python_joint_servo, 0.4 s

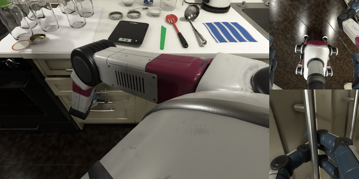R joints 92 -8 10 63 -116 -56 -26, 690 -257 30, 59 -59 -55, -39 39 -84, 0, tips 0 -3 143, 23 -5 142, 0 8 147, -23 -5 142. L joints 170 -11 19 84 3 -72 110, 536 57 523, 0 0 -100, 0 -100 0, 126, tips 0 76 145, 23 -74 147, 0 -74 147, -23 -74 147. Torso joints 163. Camera 163 -55 677, 45 -45 -77, -71 -71 0
right.servo_j([1.613, -0.141, 0.168, 1.100, -2.020, -0.975, -0.451])
right.gripper.move(0.000)
right.move_thumb(0.000, -0.003, 0.143)
right.move_index(0.023, -0.005, 0.142)
right.move_middle(0.000, 0.008, 0.147)
right.move_ring(-0.023, -0.005, 0.142)
left.servo_j([2.963, -0.190, 0.323, 1.475, 0.058, -1.260, 1.923])
left.gripper.move(0.126)
left.move_thumb(0.000, 0.076, 0.145)
left.move_index(0.023, -0.074, 0.147)
left.move_middle(0.000, -0.074, 0.147)
left.move_ring(-0.023, -0.074, 0.147)
torso.move(0.163)

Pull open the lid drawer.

right.servo_j([1.668, -0.230, 0.210, 1.281, -1.987, -1.050, -0.338])
right.move_thumb(0.000, 0.019, 0.129)
right.move_index(0.023, -0.009, 0.140)
right.move_middle(0.000, -0.011, 0.139)
right.move_ring(-0.023, -0.008, 0.140)
left.servo_j([2.964, -0.189, 0.323, 1.475, 0.058, -1.260, 1.923])
